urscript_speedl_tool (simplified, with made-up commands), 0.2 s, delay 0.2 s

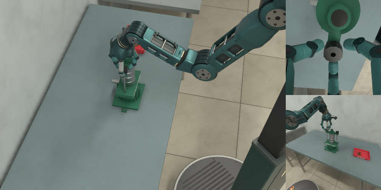R -78 1109 985, 0 100 0, 81 0 -58, 39, tips 0 -27 153, 24 14 153, -24 14 152. Base. Camera 1363, 0 79 61, 100 0 0

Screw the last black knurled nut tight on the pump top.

speedl(in_tool([0.000, 0.000, 0.003, 0.00, -0.01, 1.70]), a=5)
rq_move(237)
set_thumb([0.000, 0.092, -0.060])
set_index([-0.111, -0.064, -0.089])
set_middle([0.109, -0.064, -0.089])
set_base([0.000, 0.000, 0.00])
